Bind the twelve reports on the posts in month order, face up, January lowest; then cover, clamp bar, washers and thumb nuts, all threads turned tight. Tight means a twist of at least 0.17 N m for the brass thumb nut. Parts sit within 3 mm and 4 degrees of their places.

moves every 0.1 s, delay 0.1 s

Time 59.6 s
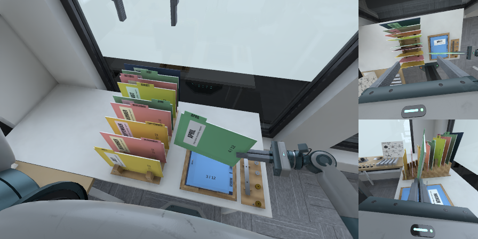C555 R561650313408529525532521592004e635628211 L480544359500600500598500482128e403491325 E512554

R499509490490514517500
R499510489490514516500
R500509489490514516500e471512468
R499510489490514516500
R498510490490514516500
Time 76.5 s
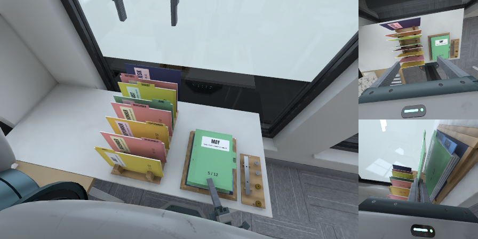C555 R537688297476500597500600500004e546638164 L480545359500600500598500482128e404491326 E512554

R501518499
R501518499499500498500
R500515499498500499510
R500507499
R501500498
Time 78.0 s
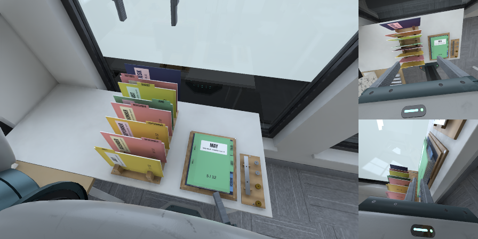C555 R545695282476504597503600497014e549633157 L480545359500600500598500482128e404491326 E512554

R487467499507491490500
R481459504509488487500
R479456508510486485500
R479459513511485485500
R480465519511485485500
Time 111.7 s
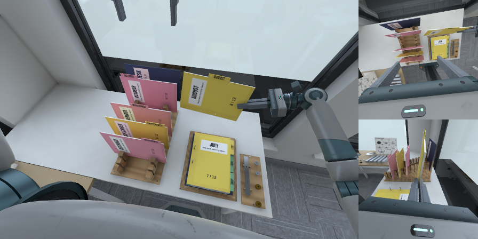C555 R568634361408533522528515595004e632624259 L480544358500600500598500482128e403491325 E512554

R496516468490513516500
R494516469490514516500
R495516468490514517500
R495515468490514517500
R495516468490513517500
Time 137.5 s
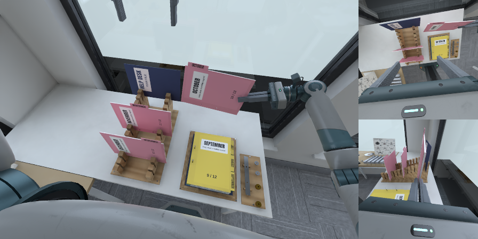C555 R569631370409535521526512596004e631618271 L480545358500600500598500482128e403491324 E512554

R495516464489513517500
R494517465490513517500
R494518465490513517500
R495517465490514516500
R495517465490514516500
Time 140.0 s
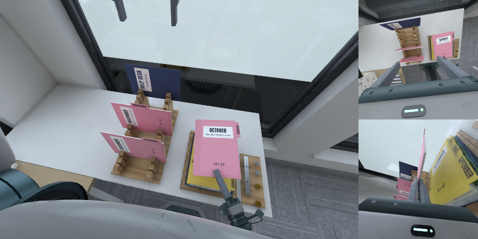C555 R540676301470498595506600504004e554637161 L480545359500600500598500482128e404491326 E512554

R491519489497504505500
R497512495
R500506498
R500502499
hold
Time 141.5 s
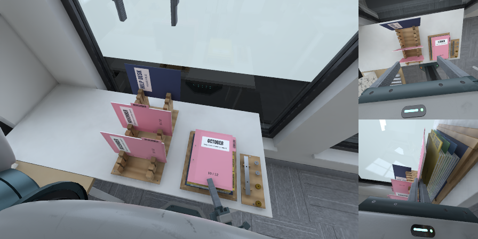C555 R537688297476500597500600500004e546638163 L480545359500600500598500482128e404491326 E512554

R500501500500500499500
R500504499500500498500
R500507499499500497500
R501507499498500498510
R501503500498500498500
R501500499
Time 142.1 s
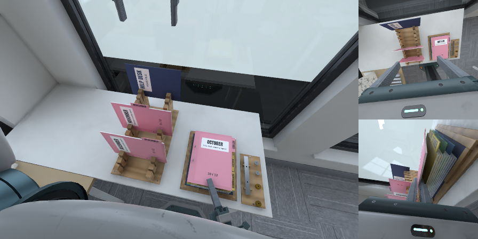C555 R537690297476503597502600498014e546638164 L480545359500600500598500482128e404491326 E512554

R503499494
R506499489
R511499480
R514499473
R515498469
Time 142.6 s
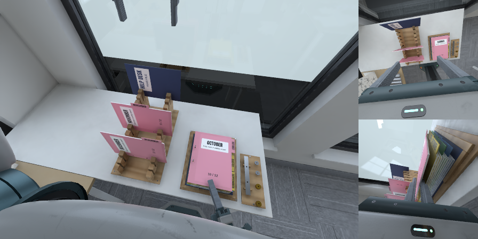C555 R539690294476504597503600497014e547636161 L480545359500600500598500482128e404491326 E512554

R516498468
R516498468
R515497471
R506492480502498498500
R497484490504495495500
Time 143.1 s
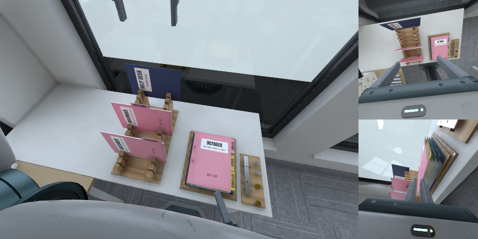C555 R545690282476504597504600497014e550631154 L480545359500600500598500482128e404491326 E512554

R487475499507491491500
R481468503509488487500
R479466508510486485500
R479468512511485485500
R480473517511484485500
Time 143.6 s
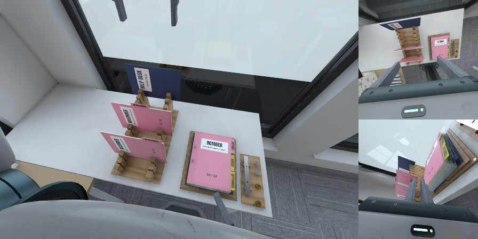C555 R539678281462499592519598509014e558629151 L480545359500600500598500482128e404491326 E512554

R480477521511484485500
R481480525511485484500
R482482528511485484503
R483485529511485484500
R484486531511485485500
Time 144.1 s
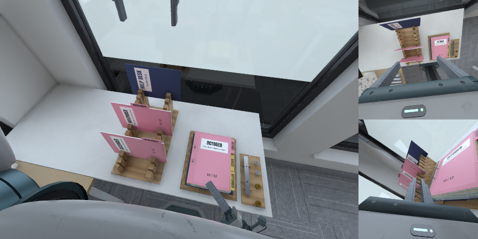C555 R531670290443496582535589529017e571635158 L480545359500600500598500482128e404491326 E512554

R484488532511485485500
R484489533510485485500
R484490534510485484500
R485491534510485484503
R485491534511485484500
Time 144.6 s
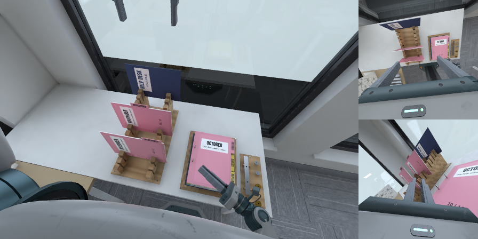C555 R523664306424499565545571553019e592646183 L480545359500600500598500482128e404491326 E512554

R485491533511485484500
R485491533511485484500
R485491533510485484500
R486492534510486484500
R486492534510486484500
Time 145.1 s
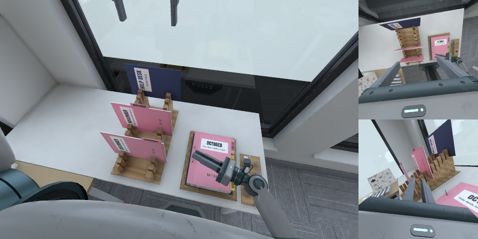C555 R516661320412509547545550574020e604649211 L480545359500600500598500482128e403491325 E512554

R487492534510485484500
R487492534510485484503
R486492534511485484500
R485493534511485484500
R484493534511485484500
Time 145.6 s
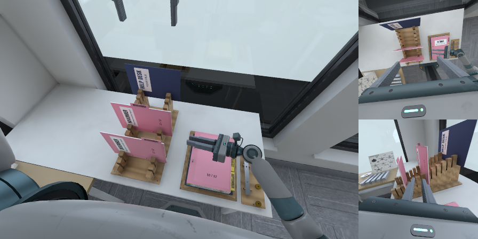C555 R511658334408522532538530588023e607648235 L480545359500600500598500482128e403491325 E512554

R482493535510486484500
R477495534510487485500
R474498532509488487500
R475501523506491491500
R479502513
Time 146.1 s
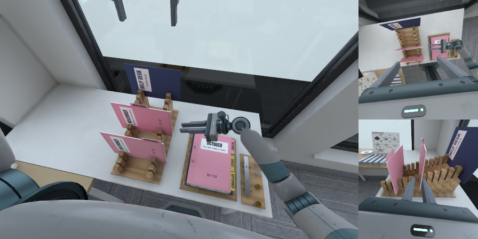C555 R502656349409538517522508597023e603642263 L480545359500600500598500482128e403491325 E512554

R487502504501499498500
R493500501
R498499500
hold
hold
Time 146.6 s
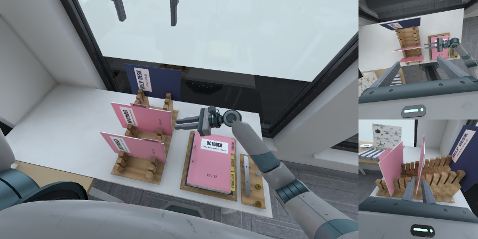C555 R496657352410542515518505598023e599641270 L480545358500600500598500482128e403491325 E512554

R494502501
R487505503
R477509505
R471511506
R471511506500499499500
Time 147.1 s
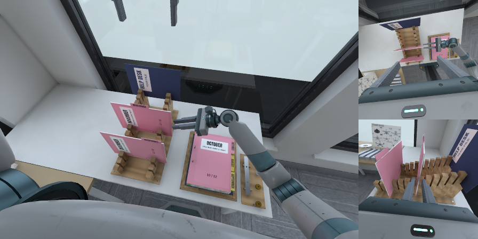C555 R492659354410542515519505598023e596642271 L480545358500600500598500482128e403491325 E512554

R477509505
R487504503
hold
hold
R501499499501501500477
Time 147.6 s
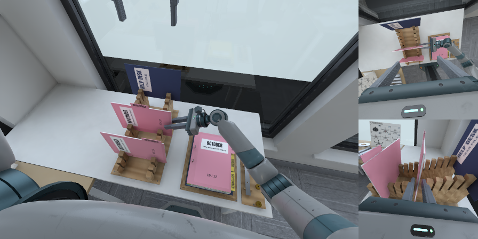C555 R483662356411543514518505598023e589642274 L480545358500600500598500482128e404491325 E512554

hold
hold
R500499500500500500500
hold
hold
R509492498
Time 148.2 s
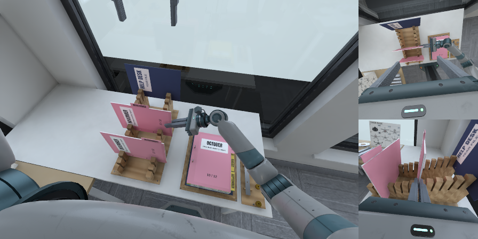C555 R483662356411543514518504598004e588642274 L480545359500600500598500482128e403491325 E512554

R519484497
R533471494
R543461493
R552457491
R556458491
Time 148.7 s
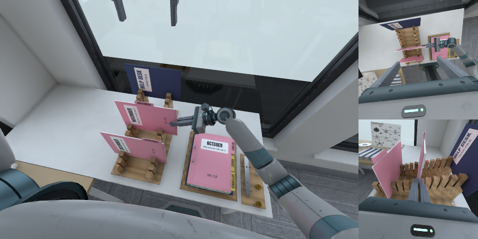C555 R492655354411544514518505598004e597640273 L480545358500600500598500482128e404491325 E512554

R558463490
R560469489
R562477487
R564484486
R565491485
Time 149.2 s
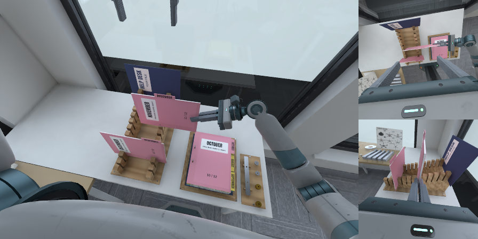C555 R520640350411543515518504598004e619632265 L480545358500600500598500482128e403491325 E512554

R566494486
R566497486
R566498485500501501500
R564499483499502503500
R561502480497505506500
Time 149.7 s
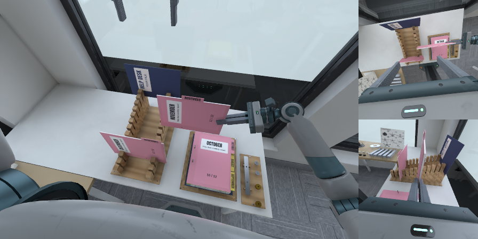C555 R548639345411543515518504598004e634626253 L480545358500600500598500482128e403491325 E512554

R548505477494508510500
R533509475491512513500
R515511476490513515500
R504512477490514516500
R498512479490514517500
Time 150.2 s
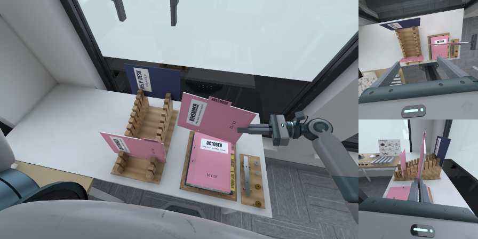C555 R565642336408530524531519593004e637627233 L480544358500600500598500482128e403491325 E512554

R497513479490514517500
R497513479490513517500
R497513479490513516500
R497512479490513516500
R497513480490513516500
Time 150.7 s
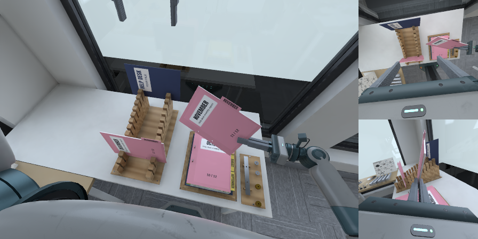C555 R564649327410514540542542580004e631632213 L480545359500600500598500482128e403491325 E512554

R496513480490513517500
R494513480490514517500
R493513480490514517500
R491514480490514516500
R489514481490513516500
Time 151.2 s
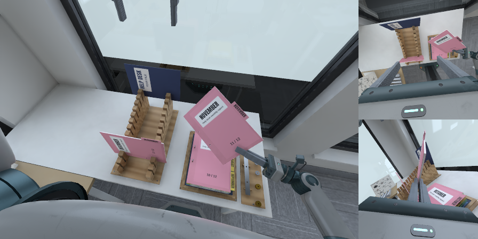C555 R563655319418501558545564562004e619637195 L480545359500600500598500482128e403491325 E512554

R487514482490513516500
R485514482491513516500
R484514482491514516500
R482515482491514516500
R480515483491514516500
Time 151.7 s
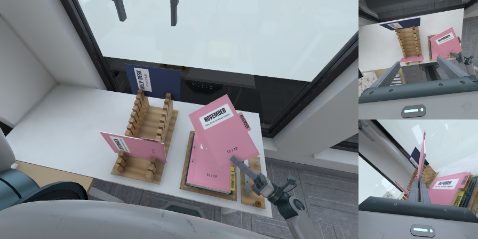C555 R558661312431494573539581543004e606639182 L480545359500600500598500482128e403491325 E512554

R478515483491513516500
R477515483491513516500
R476516483491513516500
R475516483491514516500
R475517483491514516500
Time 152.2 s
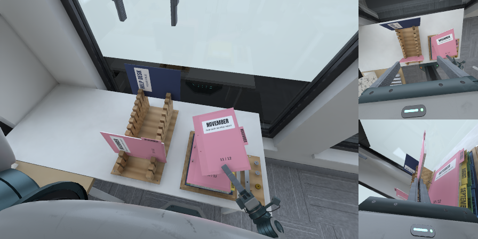C555 R549669305452493587523595520004e579640166 L480545359500600500598500482128e403491326 E512554

R475519483491514516500
R476524484491513515500
R477528485492512514500
R484525488494508510500
R490520492497505506500
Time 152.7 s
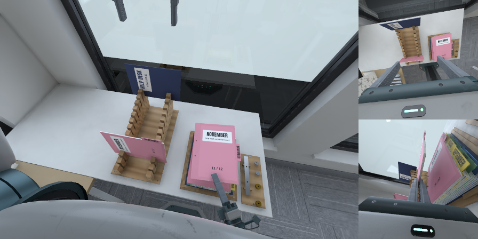C555 R540678299470498596505600504004e557637161 L480545359500600500598500482128e404491326 E512554

R497512496
hold
R501502499
R500499499501500500500
R500499499
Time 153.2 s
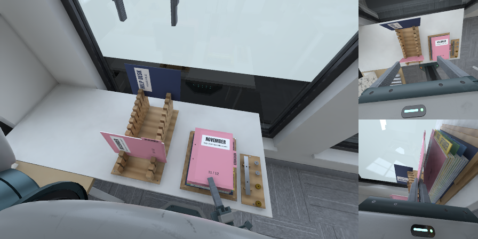C555 R537684297475500597500600500004e550637161 L480545359500600500598500482128e404491326 E512554

hold
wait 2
R501501500
R502503500
R502506500
R501507499
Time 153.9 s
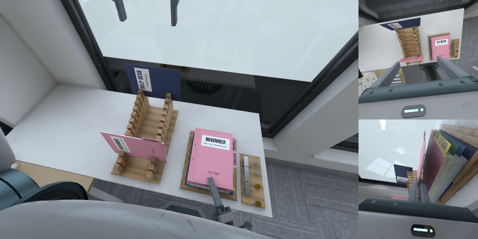C555 R537685297475500597500600500004e550637161 L480545359500600500598500482128e404491326 E512554

R500507499
R500506499
R500504499
hold
hold
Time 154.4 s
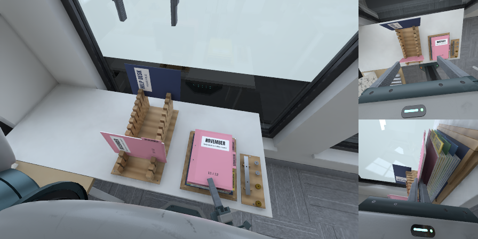C555 R537688297475500597500600500004e550638163 L480545359500600500598500482128e404491326 E512554

hold
R501500499501500499500
R501502499500500498500
R501504500499500497500
R500504500497500498510
R500501499
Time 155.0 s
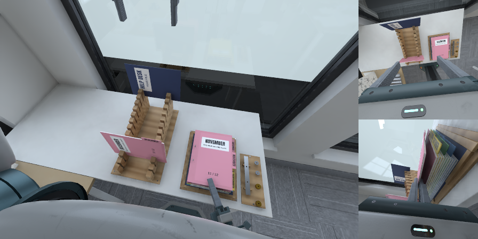C555 R537690297475503597503600497006e550638163 L480545359500600500598500482128e404491326 E512554

R501497498
R503499494
R506499488
R510499479
R513499472
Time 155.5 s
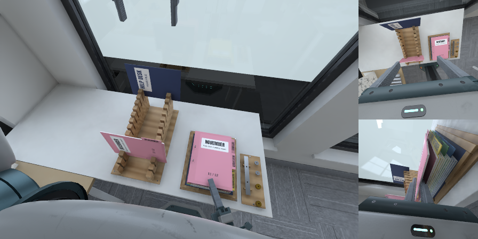C555 R539689295475504597503600497014e551637161 L480545359500600500598500482128e404491326 E512554

R515498469
R516498468
R516498469
R515497470501500499500
R507492480502498497500
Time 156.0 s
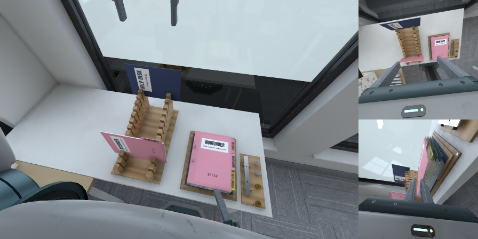C555 R545688283475504597503600496014e553631154 L480545359500600500598500482128e404491326 E512554

R497485490504495494500
R487476499507491491500
R481470503509488488500
R478469505511486486500
R477472507511485485500
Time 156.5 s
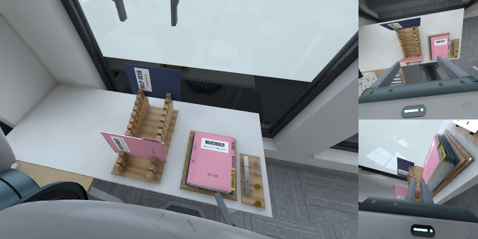C555 R542680280465500594514599505014e558628150 L480545359500600500598500482128e404491326 E512554

R478477509511485484500
R478481511511485484500
R479484513511485484500
R479487514511485485503
R480490515511485485500
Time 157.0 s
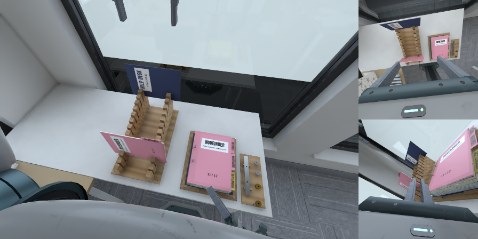C555 R531671285443496582535589529017e572633156 L480545359500600500598500482128e404491326 E512554

R480492516511485485500
R480494516511485485500
R481494517510485484500e533517533
R481495517510485484500e533516536
R481496517510485484500
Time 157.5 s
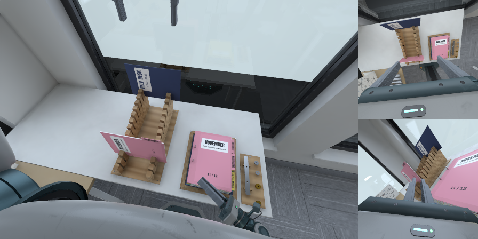C555 R523668292427498568544575549017e583638166 L480545359500600500598500482128e404491326 E512554

R482497517511485485500
R482497517511485485503
R482496517510485484500
R482496516510485484500
R482497517510485484500
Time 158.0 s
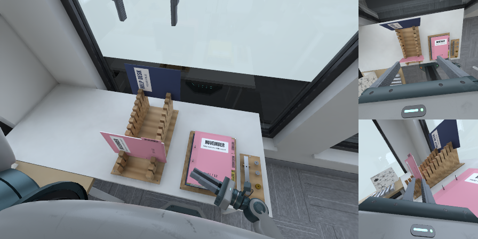C555 R515667300414507551546555570020e596644183 L480545359500600500598500482128e404491326 E512554

R483498517510485485500
R483497517511485484500
R483497517511485484500
R483497517511485484503
R482498517510486485500
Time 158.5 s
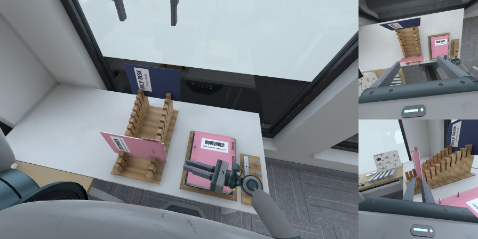C555 R506666308408522532537530588023e605648210 L480545359500600500598500482128e403491325 E512554

R481499518510486484500
R478499518510485484500
R474501519510486485500
R470503519509487486500
R472504514506491490500
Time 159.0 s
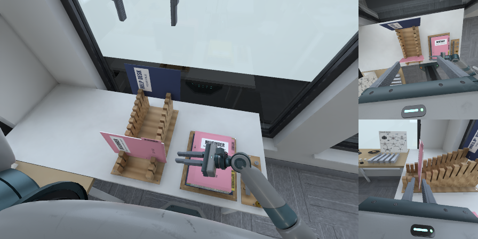C555 R497666315409537518524511597023e605650229 L480544359500600500598500482128e403491325 E512554

R478503509
R486502503501498498500
R493501500
hold
R500500499
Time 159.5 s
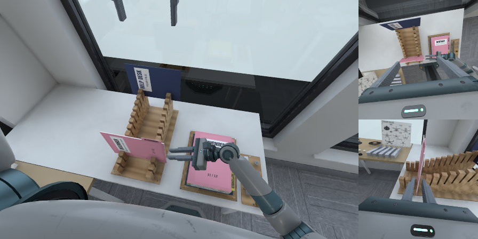C555 R490668318411543514518505598023e599651240 L480544359500600500598500482128e403491325 E512554

hold
hold
R494502501
R487505502501500500500
R477509505
R471512506
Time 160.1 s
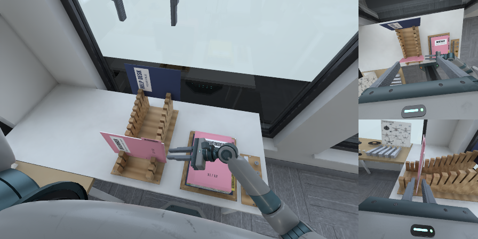C555 R488669319411543514518505598023e597651240 L480544359500600500598500482128e403491325 E512554

R472512507
R477510505
R487505503
hold
hold
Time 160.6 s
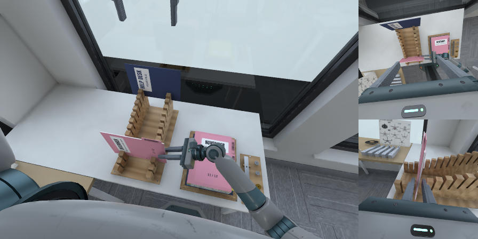C555 R477673321411542514518504598023e588654243 L480545359500600500598500482128e404491325 E512554

R501499499500500501477
hold
hold
hold
R500500499
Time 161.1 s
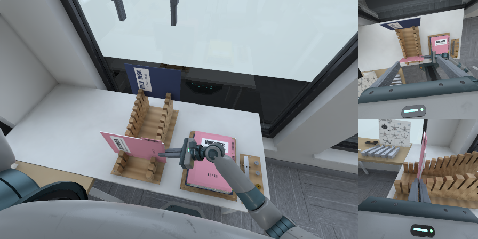C555 R477673321410542514518505598004e588654243 L480544359500600500598500482128e404491325 E512554

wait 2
R509492498
R518484496
R533471494
R543462493501500501500
R550458491
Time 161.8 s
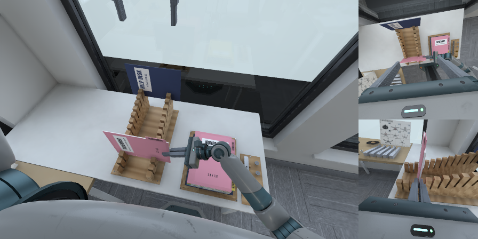C555 R484668320411543514518505598004e592653242 L480545359500600500598500482128e404491325 E512554

R553458490
R557463490
R559470489
R562478488
R563485486
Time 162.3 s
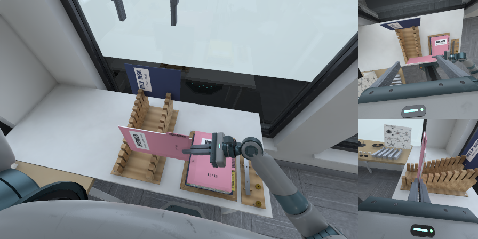C555 R508653317411543514518504598004e612645239 L480544359500600500598500482128e403491325 E512554

R565490486
R565495486
R565497486e537472468
R565498486500501501500e532472467
R565499485499503503500
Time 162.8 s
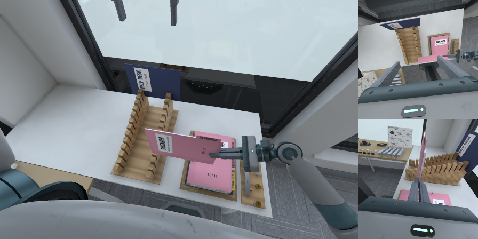C555 R536650312411542514518504598004e632633227 L480544359500600500598500482128e403491325 E512554

R562501485497505505500
R550504485494508509500
R535506487492511513500
R518508489490513516500
R507509491489514516500
